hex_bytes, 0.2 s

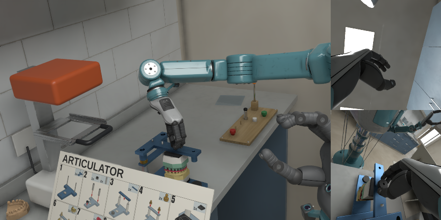R -28 537 1033, 0 100 0, 41 0 -91, 22, tips 15 27 124, 24 65 125, 6 65 125. L 128 257 472, -85 -52 0, -52 84 -13, 36, tips 15 -21 124, 24 -72 126, 6 -72 125. Base. Camera 1600, -4 38 92, 99 11 0

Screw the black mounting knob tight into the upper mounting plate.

801800805808804C30EB18008008008008008008008008008008008008008008009F1800800800800800800800800800800800800
